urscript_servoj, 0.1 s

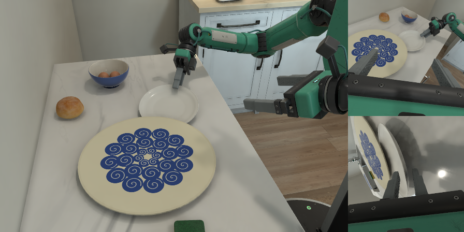R joints 5 51 1 111 -91 70 45, 542 -332 47, 40 68 -62, -29 -55 -79, 26. L joints 39 39 -19 144 -111 74 17, 445 92 275, 47 -79 -40, -85 -53 4, 110. Torso joints 666. Camera 746 588 619, -17 -79 -60, -98 21 0
servoj([0.0947, 0.8900, 0.0120, 1.9460, -1.5833, 1.2150, 0.7899]) # right
rq_move(195) # right
servoj([0.6775, 0.6785, -0.3283, 2.5152, -1.9288, 1.2911, 0.2901]) # left
rq_move(0) # left
set_torso([0.666])

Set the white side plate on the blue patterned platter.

servoj([0.0945, 0.8903, 0.0126, 1.9441, -1.5814, 1.2158, 0.7885]) # right
rq_move(255) # right
